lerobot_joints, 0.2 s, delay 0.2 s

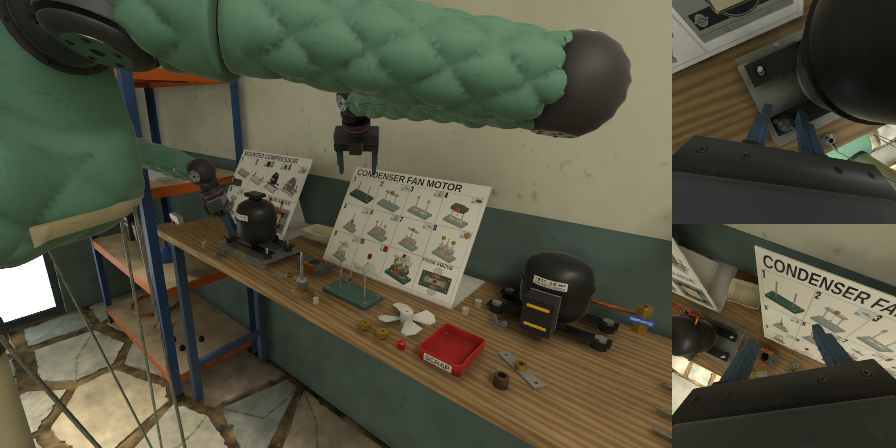R joints 65 67 -74 128 -121 68 42, 681 -276 284, 45 18 -88, 37 -93 0, 76. L joints 62 53 -96 119 -129 54 24, 627 153 56, 24 -29 -93, -78 -63 -1, 33. Torso joints 823. Base. Camera -228 -720 459, 83 47 -31, 49 -87 0
{"right_j1.pos": 64.9, "right_j2.pos": 66.8, "right_j3.pos": -74.0, "right_j4.pos": 128.3, "right_j5.pos": -121.4, "right_j6.pos": 68.0, "right_j7.pos": 42.3, "right_grip.pos": 69, "left_j1.pos": 62.2, "left_j2.pos": 53.1, "left_j3.pos": -95.8, "left_j4.pos": 119.1, "left_j5.pos": -129.1, "left_j6.pos": 54.0, "left_j7.pos": 24.3, "left_grip.pos": 30, "t1.pos": 822.6, "forward.pos": 0.0, "left.pos": 0.0, "turn_left.pos": 0.0}

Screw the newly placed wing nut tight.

{"right_j1.pos": 64.9, "right_j2.pos": 66.8, "right_j3.pos": -74.0, "right_j4.pos": 128.1, "right_j5.pos": -121.3, "right_j6.pos": 68.0, "right_j7.pos": 42.3, "right_grip.pos": 69, "left_j1.pos": 61.8, "left_j2.pos": 54.1, "left_j3.pos": -95.9, "left_j4.pos": 119.9, "left_j5.pos": -129.3, "left_j6.pos": 53.9, "left_j7.pos": 24.2, "left_grip.pos": 31, "t1.pos": 822.6, "forward.pos": 0.0, "left.pos": 0.0, "turn_left.pos": 0.0}
